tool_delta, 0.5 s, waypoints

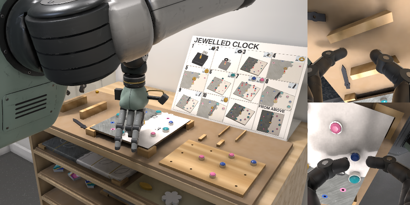R -56 412 812, 0 100 0, -26 0 -97, 21, tips 0 -22 129, 23 88 140, 0 17 131, -23 88 140. L -297 374 1096, 0 100 0, 88 0 48, 33, tips 0 26 145, 23 -101 131, 0 -25 147, -23 -102 129. Base. Camera 465, 0 36 93, 100 1 0

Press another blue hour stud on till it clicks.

R500514517500500499502t500500500i500514490m500502500r500514490 L500500500500500500499t500500500i500497497m500500500r500499500 B500500500
